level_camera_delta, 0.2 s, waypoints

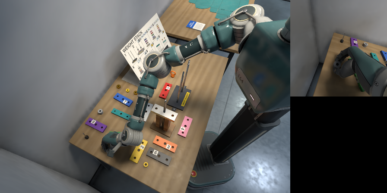R -215 846 256, -22 93 -28, -79 0 61, 19, tips 16 28 124, 24 62 125, 6 62 126, -10 40 59, -21 40 53. Base. Camera 868, -3 82 57, 100 4 0

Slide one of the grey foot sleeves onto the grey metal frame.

R503479501500500500485t500515496i499494498m499492497r500501498l500500499 B500500500
